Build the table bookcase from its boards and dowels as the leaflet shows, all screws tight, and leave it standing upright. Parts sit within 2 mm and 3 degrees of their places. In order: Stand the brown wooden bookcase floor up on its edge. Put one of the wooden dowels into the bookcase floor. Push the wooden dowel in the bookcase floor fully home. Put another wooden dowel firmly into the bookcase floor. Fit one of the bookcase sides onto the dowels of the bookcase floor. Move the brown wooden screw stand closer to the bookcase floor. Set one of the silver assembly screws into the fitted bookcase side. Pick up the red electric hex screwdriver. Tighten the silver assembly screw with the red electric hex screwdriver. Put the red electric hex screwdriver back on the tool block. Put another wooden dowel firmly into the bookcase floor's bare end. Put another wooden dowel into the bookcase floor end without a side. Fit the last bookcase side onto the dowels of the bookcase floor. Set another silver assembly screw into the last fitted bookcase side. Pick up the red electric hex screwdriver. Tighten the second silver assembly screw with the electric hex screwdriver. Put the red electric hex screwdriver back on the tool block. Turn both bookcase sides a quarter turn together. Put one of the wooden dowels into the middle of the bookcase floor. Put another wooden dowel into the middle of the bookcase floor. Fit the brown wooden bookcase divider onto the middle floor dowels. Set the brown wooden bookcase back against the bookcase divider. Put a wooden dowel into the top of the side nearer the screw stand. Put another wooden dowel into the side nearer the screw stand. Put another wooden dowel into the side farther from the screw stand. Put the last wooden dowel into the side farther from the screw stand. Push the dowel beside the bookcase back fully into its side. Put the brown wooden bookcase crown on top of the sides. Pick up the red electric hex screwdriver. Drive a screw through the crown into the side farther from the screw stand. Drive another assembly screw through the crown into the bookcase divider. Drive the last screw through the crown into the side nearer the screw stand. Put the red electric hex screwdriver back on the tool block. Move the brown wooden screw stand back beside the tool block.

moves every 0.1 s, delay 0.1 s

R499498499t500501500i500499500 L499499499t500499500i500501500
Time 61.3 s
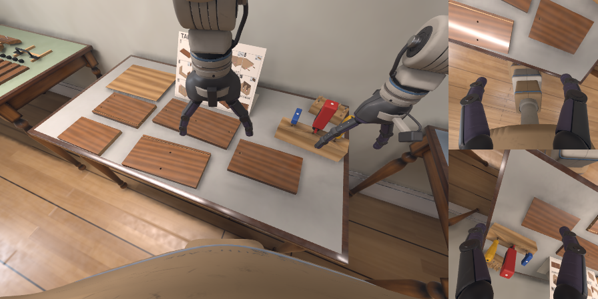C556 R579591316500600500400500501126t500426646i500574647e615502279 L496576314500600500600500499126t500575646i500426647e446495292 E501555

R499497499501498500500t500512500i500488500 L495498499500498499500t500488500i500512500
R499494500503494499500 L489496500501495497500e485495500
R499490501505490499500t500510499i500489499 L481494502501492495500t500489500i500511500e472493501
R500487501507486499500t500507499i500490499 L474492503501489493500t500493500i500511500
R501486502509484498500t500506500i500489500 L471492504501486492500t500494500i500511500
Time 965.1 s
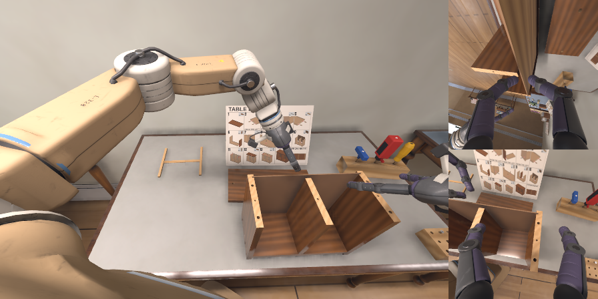C545 R597591315488571569598500517126t500425646i500573647e632527219 L553600337554581476507525597016t500516646i500484646e464536332 E528544

B509460521
B511452525
B512446528
B513442530
B514439532
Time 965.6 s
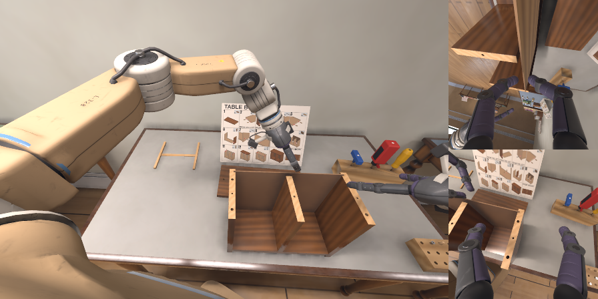C545 R597591315488571569598500517126t500425646i500573647e631527219 L553600337554581476507525597016t500516646i500484646e463536332 E528544

B516434534
B516432535
B516431536
B517429537
B517429537
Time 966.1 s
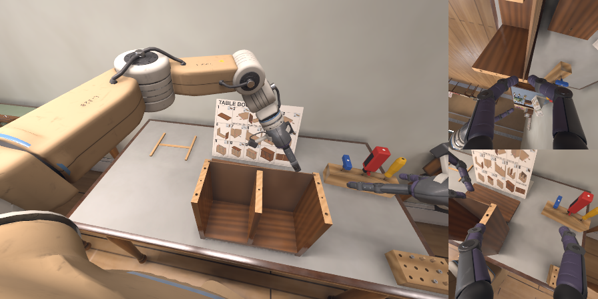C545 R597591315488571569598500517126t500425646i500573647e632527219 L553600337554581476507525597016t500516646i500484646e463536332 E528544

B517431536
B516431536
B515435534
B515438532
B514442530
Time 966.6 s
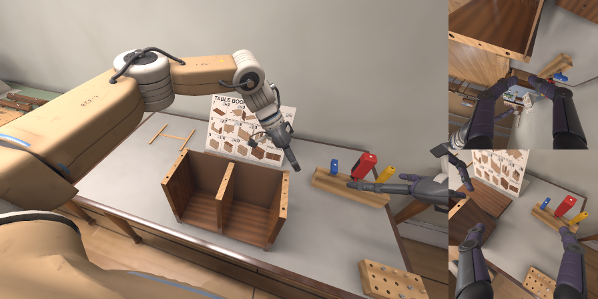C545 R596591315488571569598500517126t500425646i500573647e631527220 L552600337554581476507524597016t500516646i500484646e462536333 E528544

B512448528
B510454524
B509458521
B508465518
B506474514
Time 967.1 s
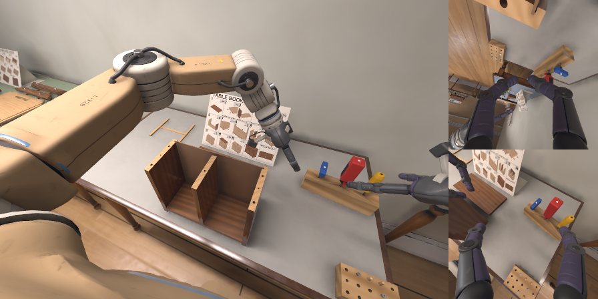C545 R596591315487571569598500517126t500425646i500573647e630527220 L552600337554581476507524597016t500516646i500484646e462536333 E528544

B504481510
B502489506
hold
hold
hold
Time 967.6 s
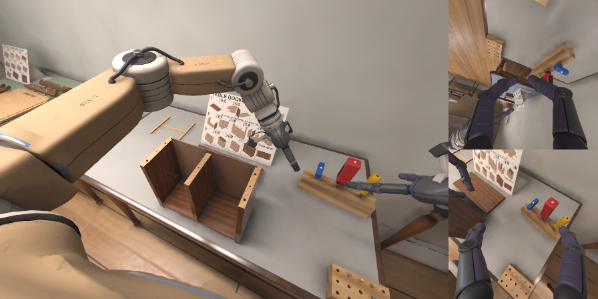C545 R596591315488571569598500517126t500425646i500573647e631527219 L552600337554581476507525597016t500516646i500484646e462536333 E528544

hold
R500499499
E488500
E462500
E431500
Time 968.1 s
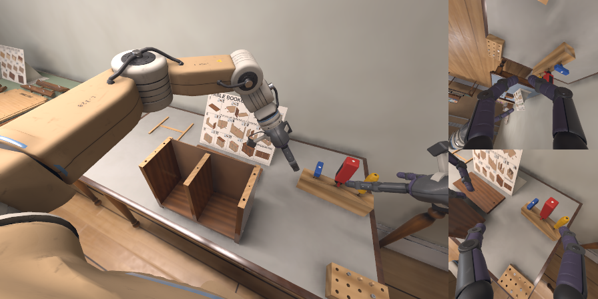C545 R592591320484571569597500522126t500425646i500573647e632527226 L547600339555581479502525597016t500516646i500484646e458535330 E525544

E410500
E407500
E427500
hold
hold
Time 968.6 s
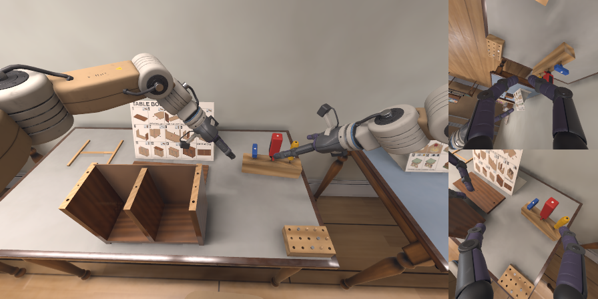C545 R548591349458571557580500560126t500425646i500573647e622527279 L499600349559581503463525589016t500516646i500484646e421536305 E501544

hold
hold
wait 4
R499499498499501501500
R501501498497504503500
R502504498494506505500
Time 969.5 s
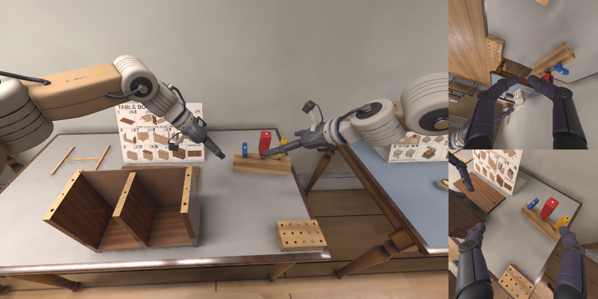C545 R546591350456571555580502560126t500425646i500573647e621527281 L497600349559581504461525589016t500516646i500484646e419536303 E500544

R503507498491509507500
R504509498488512508500
R506511497486515510500
R507513497484518512500e499504502
R508515496481522514500e499504502
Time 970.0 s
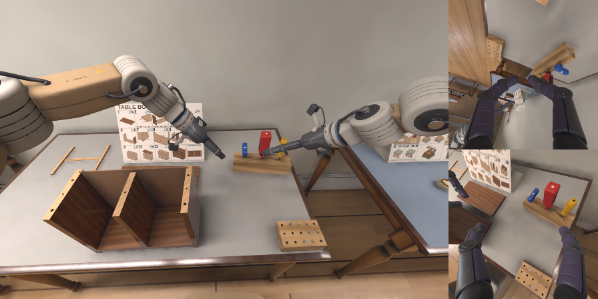C545 R548597349456575550588525539126t500425646i500573647e622530282 L497600349559581504461525589016t500516646i500484646e419535303 E500544

R508516494478525515500e498506503
R510518493476527515500e500510502
R511519493474529516500e498509503
R511520492473532516500e498508503
R512521490471535516500e499509502
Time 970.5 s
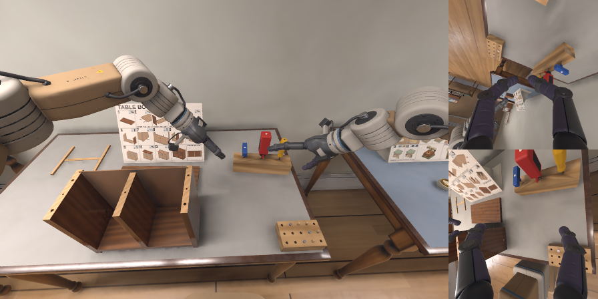C545 R554607346455582537580555477126t500425646i500573647e622534282 L497600349559581504461525589016t500516646i500484646e419535303 E500544

R513521488468538517500e500512501
R514521487467539516500e501511501
R514521486466541515500e500510501
R514521485464543513500e499512503
R514519484463544512500e499512502
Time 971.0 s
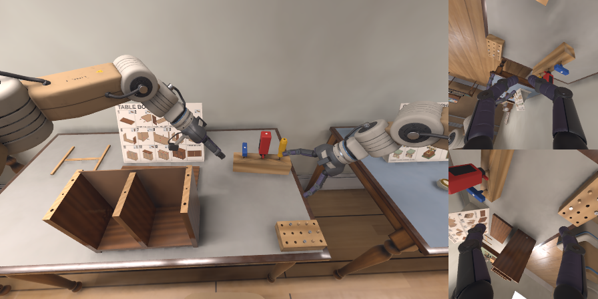C545 R562619340451585520520533408126t500425646i500573647e623540281 L497600349559581504461525589016t500516646i500484646e419535303 E500544

R514518483463544511500e499509501
R514518482462545510500e500511502
R514516483461545508500e498512502
R514515482461545507500e499511500
R513512482462543506500e500511501
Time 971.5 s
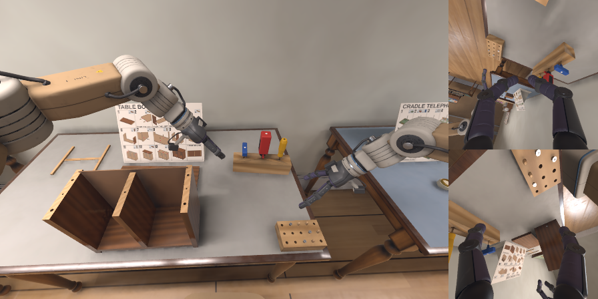C545 R569629331444583503443464426126t500425646i500573647e624545280 L496600349559581504461525589016t500516646i500484646e419535303 E500544

R513511482461542505500e498511501
R512510483462541504500e499511501
R511508484463539503500e498510499
R511508484464536502500e497510500
R510506485466534502500e499509501
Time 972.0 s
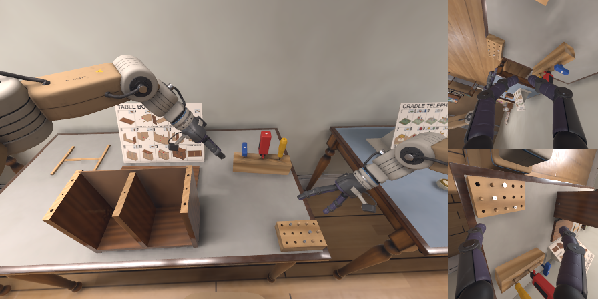C545 R576636322436576492424438520126t500425646i500573647e625551278 L496600349559581504461525589016t500516646i500484646e419536303 E500544

R509504487468531501500e498508501
R509504487469529501500e497507500
R508503488472527500500
R507502490475523500500
R506501491478520500500
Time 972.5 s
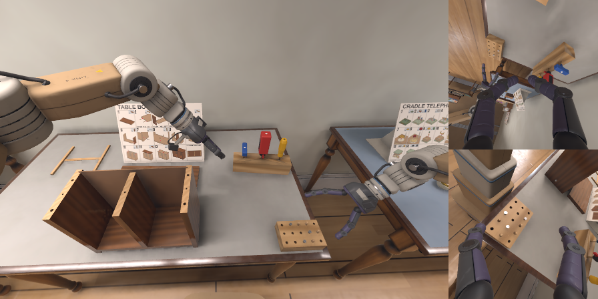C545 R582639316429569488455468583126t500425646i500573647e626554276 L496600349559581504461525589016t500516646i500484646e419536303 E500544

R504500492481517500500e498504501
R504500493484514500500e498502501
R503499494487512500500e499503502
R502499495491508501500e498503502
R501499497494505500500
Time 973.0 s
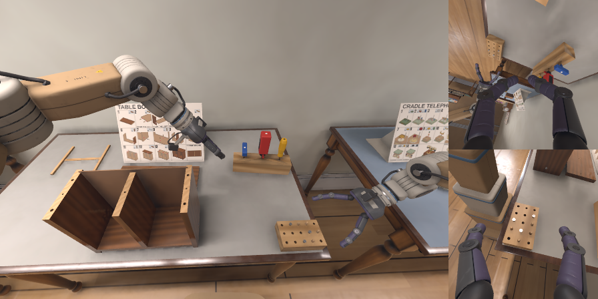C545 R584639313425565487480496598126t500425646i500573647e626556275 L496600349559581504461525589016t500516646i500484646e419536303 E500544

hold
hold
R498500498t500501500
R498510498t500513500i500489499
R498521498
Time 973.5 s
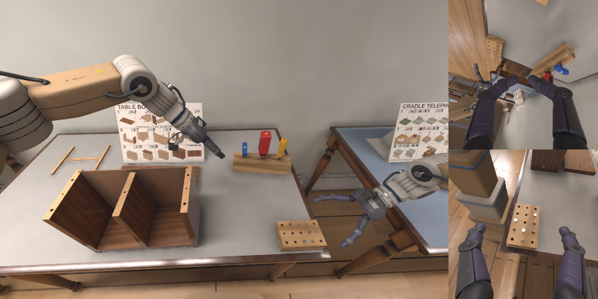C545 R585640313425564487483500599126t500426646i500573647e625557276 L496600349559581504461525589016t500516646i500484646e419535303 E500544

R499526498t500511500i500490499
R499525498501500500500t500507500i500489500
R498520498t500506500i500488500
R499514498t500505500i500488500
R499507499t500506500i500488500
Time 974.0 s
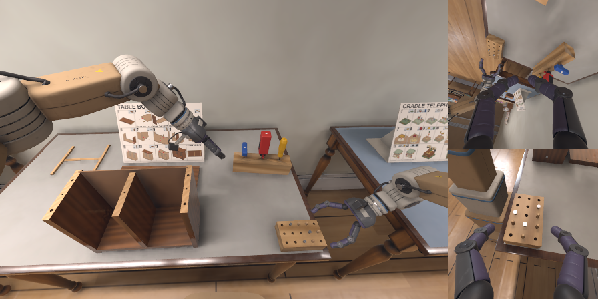C545 R584653312424564487483500599093t500443646i500553647e618566279 L496600349559581504461525589016t500516646i500484646e419535303 E500544

Rt500507500i500488500
Rt500508500i500488500
Rt500508500i500488500
Rt500508500i500488500
Rt500508500i500488500
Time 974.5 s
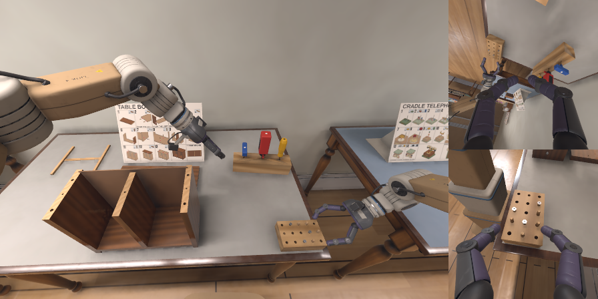C545 R585655312424564487483500599065t500454646i500536647e618567280 L496600349559581504461525589016t500516646i500484646e419535303 E500544

Rt500508500i500488500
Rt500511500i500488500
Rt500512500i500489500
Rt500512500i500495500
Rt500513500i500496500
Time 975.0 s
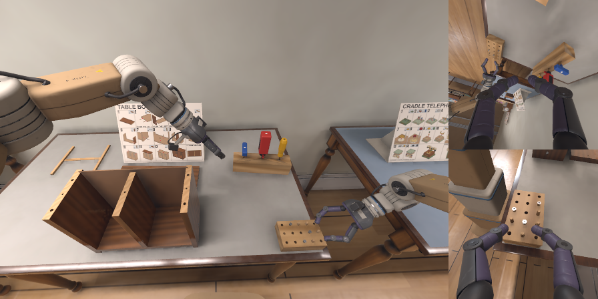C545 R585655313424564487483500599033t500470646i500519647e618567280 L496600349559581504461525589016t500516646i500484646e419535303 E500544

Rt500507500
Rt500511496i500481493
Rt500505500i500499500
Rt500513496i500484493
Rt500500502i500508503
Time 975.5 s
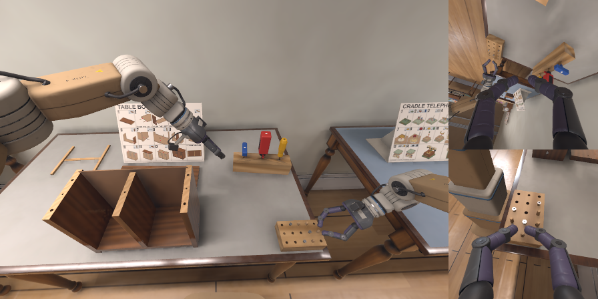C545 R585655313424564487483500599009t500484645i500509644e618567280 L496600349559581504461525589016t500516646i500484646e419535303 E500544

hold
hold
hold
Rt500499500
hold
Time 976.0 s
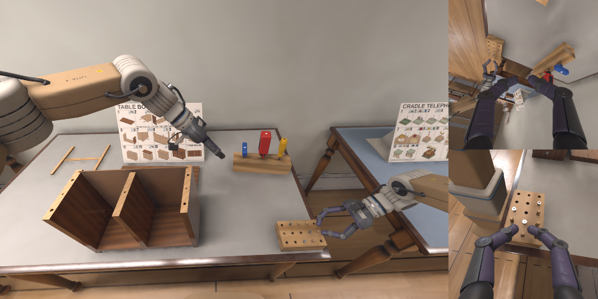C545 R585655313424564487483500599016t500484646i500516647e618567280 L496600349559581504461525589016t500516646i500484646e419535303 E500544

hold
R499504498
R500509498
R499510498
R499508499500500500500
R499506498
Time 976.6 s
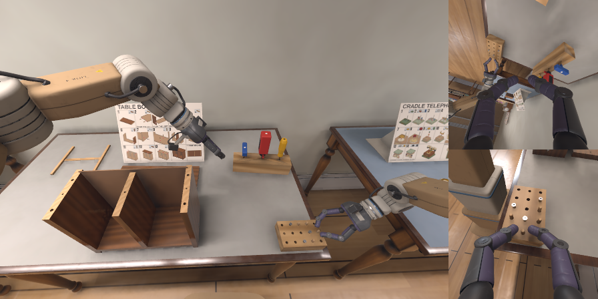C545 R585659312424564487483500599016t500483646i500516647e614571281 L496600349559581504461525589016t500516646i500484646e419535303 E500544

R499503499
R498501498
hold
hold
hold
hold
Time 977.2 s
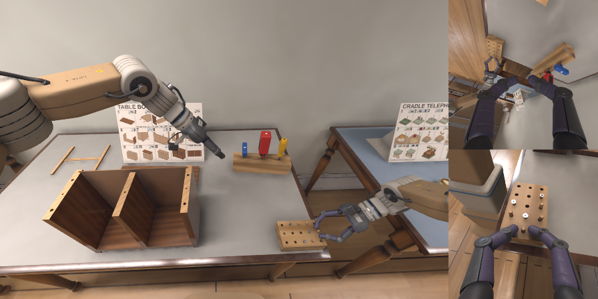C545 R585661312424564487483500599016t500483646i500516647e613572281 L496600349559581504461525589016t500516646i500484646e419535303 E500544

hold
R498497499
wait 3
Rt500505500i500495500
hold
Rt500505500i500495500
Rt500505500i500495500
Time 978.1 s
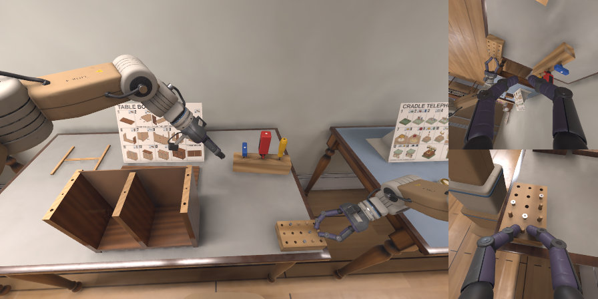C545 R585661313424564487483500599007t500488646i500511647e613572281 L496600349559581504461525589016t500516646i500484646e419535303 E500544

Rt500505500i500495500
Rt500502499i500497499
Rt500504497i500492496
R499498498t500506496i500489494
Ri500490495
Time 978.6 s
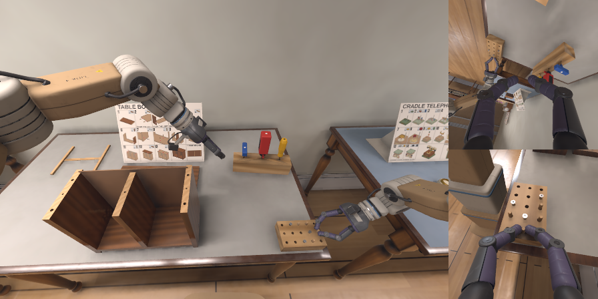C545 R585661313424564487483500599003t500490646i500509646e613572281 L496600349559581504461525589016t500516646i500484646e419535303 E500544

Rt500507497
Rt500507498
hold
hold
R499491498 L495497497501500500500
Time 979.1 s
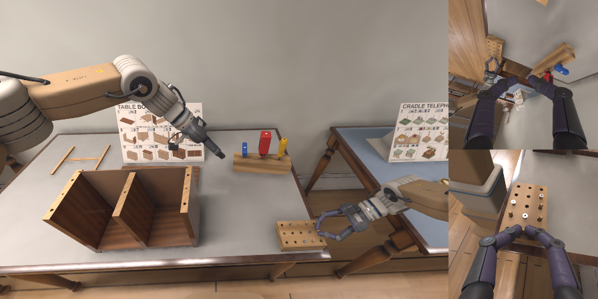C545 R585661313424564487483500599003t500490646i500510646e613572281 L496600349559581504461525589016t500516646i500484646e419535303 E500544

R498483498 L491494496502501501500
R496475499 L486492494504502501500
R493471499 L483490494505502502500
R481469501500501500500 L478488492506503502500
R468471504499502500500 L475486491507504503500
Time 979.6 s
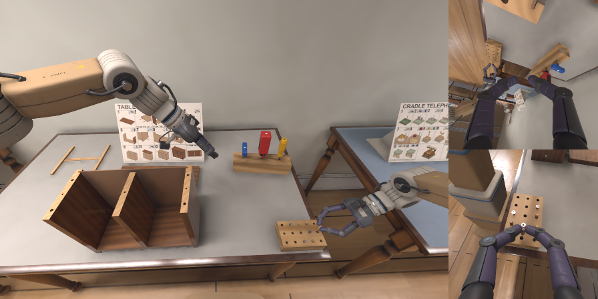C545 R581649313425565488484500599003t500490646i500510646e622563277 L489596347557582508463517591016t500516646i500484646e410533301 E500544

R458471506499503501500 L472484490508504503500
R454471506500503501500e506493496 L471484490508504503500
R453471507500503500500 L470483490508504504500
R453472507500503500500 L470483490508504504500
R454473507500503501500 L470484491509504504500
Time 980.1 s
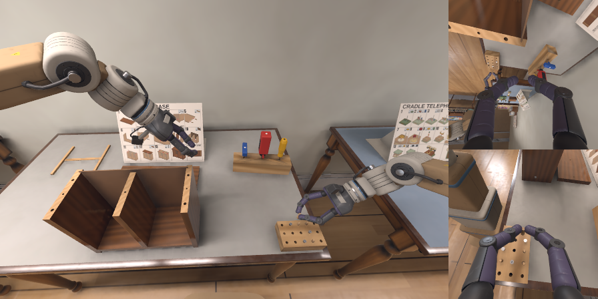C545 R558635318424565491489500599003t500490646i500510646e625559275 L474588342552583518469500595016t500516646i500484646e396527294 E500544

R452472507500503501500 L469483490509504504500
R453472507500503501500 L470483490508504503500
R453471507501504501500 L470483490508504503500
R454472507501504500500e484496518 L470484490508504504500
R453472507500503500500 L470484490508505504500
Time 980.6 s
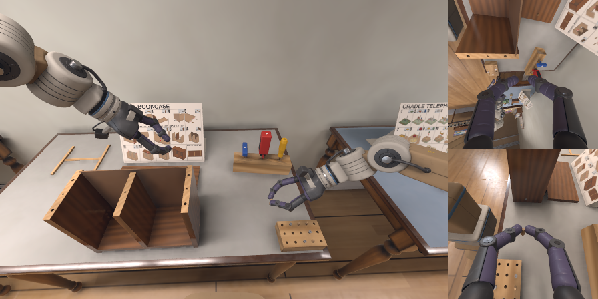C545 R533620322424564496495500600003t500490646i500510646e620559282 L458579338548583528476482595016t500516646i500484646e382524283 E500544

R453472508500503500500 L470483490509505504500
R454473507500503501500 L471484490509504504500
R454472507500503501500 L471484490508504504500
R453471507500503500500 L471483490508504504500
R454471507501503500500e466488522 L471483490508504503500
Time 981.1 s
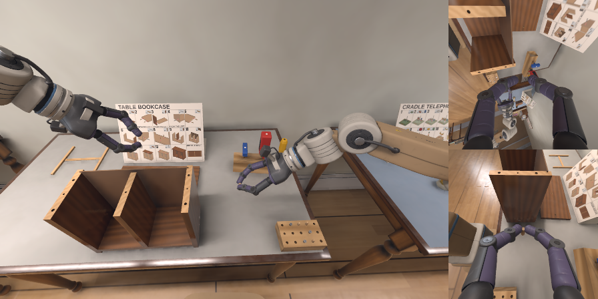C545 R508606327423564500500501600003t500490646i500510646e606557293 L442571334545581538486465593016t500516646i500484646e371523270 E500544

R455472507501503500500e465486520 L471483490509504503500
R455473507500503500500e462486518 L471483490509504504500e486502475
R456473507500504500500e460486515 L472483490508504504500e489501476
R458474506e460486512 L475484491508504504500
R465479505501503501500e466487509 L478487492507503503500
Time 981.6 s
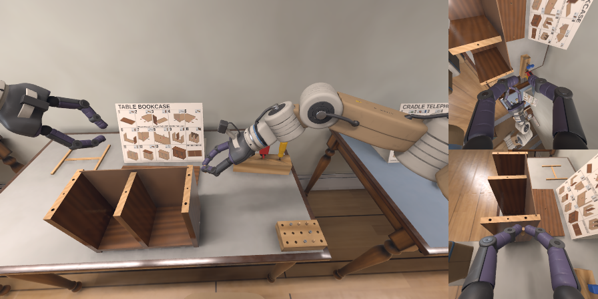C545 R484592331424565504506501600003t500490646i500510646e586549302 L426563329543577547495450586016t500516646i500484646e364525256 E500544

R473488504 L482488493506502503500
R483500502501502500500 L486490494504502502500
R492507501 L490492496503502502500
R499510500 L494494497502501501500
R501506498 L498496497501500501500
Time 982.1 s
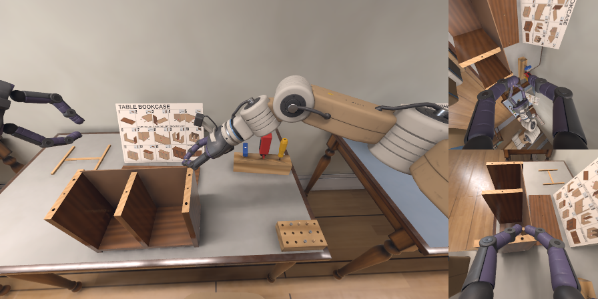C545 R475593333424565506508500600003t500490646i500510646e578548304 L419559327543574552500443582016t500516646i500484646e362527250 E500544

L500498498
hold
R501499499
hold
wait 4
R503499499 L503498499
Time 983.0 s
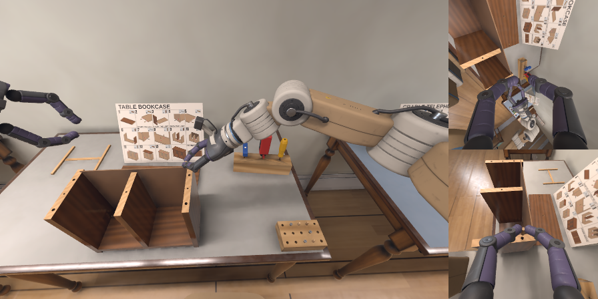C545 R475593333424564506508500600003t500490646i500510646e578549304 L418559327542574552500443582016t500516646i500484646e362527250 E500544

R504499499 L504498499
hold
hold
hold
R501505498500500501500
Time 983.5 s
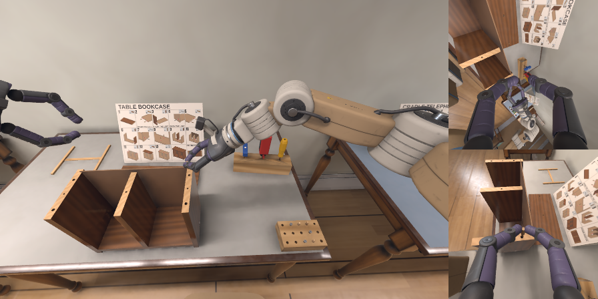C545 R475593333424564506508500600003t500490646i500510646e578549303 L419559327542574552500443582016t500516646i500484646e362527250 E500544

R501511498501500502500
R502512498501500503500
R502510498
R501508498
R501507498
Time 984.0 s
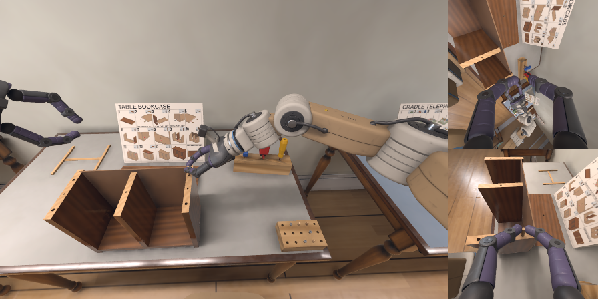C545 R475599333422562507508499600003t500490646i500510646e579554302 L419559327542574552500443582016t500516646i500484646e362527250 E500544

R501504499
R501502499
hold
Rt500507497i500491497
hold
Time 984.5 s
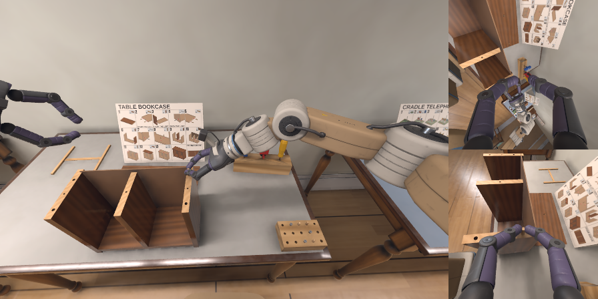C545 R475601333422562507508499600003t500490646i500510646e579555302 L419559327542574552500443582016t500516646i500484646e362527250 E500544

hold
Rt500510496i500487495
R501500499t500510495i500486494
R502501499t500510495i500485494
R502501498
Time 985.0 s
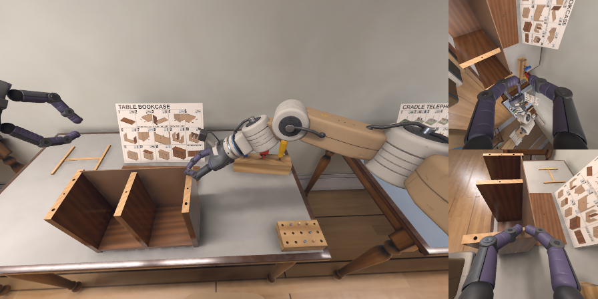C545 R475602333422562507508499600003t500491646i500510647e579555302 L419559327542574552500443582016t500516646i500484646e362527250 E500544

R502501498
R502502499
R502502499501500500500
R502498499500500500500
hold
